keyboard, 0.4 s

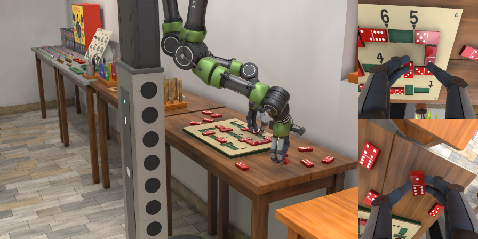R 349 602 1512, 0 100 0, -56 0 -83, 23, tips 0 -21 145, 12 19 146, -12 19 147. L 311 588 1790, 0 100 0, 40 0 -92, 33, tips 0 25 145, 12 -25 147, -12 -25 147. Base. Camera 1452, -1 29 96, 100 2 0

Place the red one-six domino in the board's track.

R> a12 r6 w59 q36 x15 index 0 -1 0 middle 0 -1 -1 L> a21 r2 w56 e7
